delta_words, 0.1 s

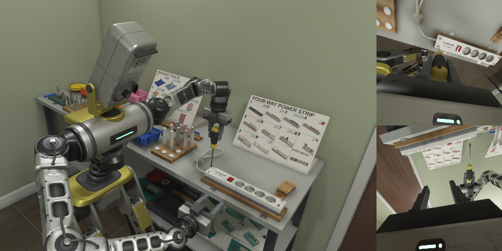R 119 648 720, 62 0 78, -78 1 62, 50. L 144 559 1026, 0 100 0, 83 0 -56, 33. Base. Camera 793, 2 45 89, 100 -5 0

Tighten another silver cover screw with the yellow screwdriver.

R right 0 tipaway 0 L right 1 away 2 ccw 14 close 10 B500500500
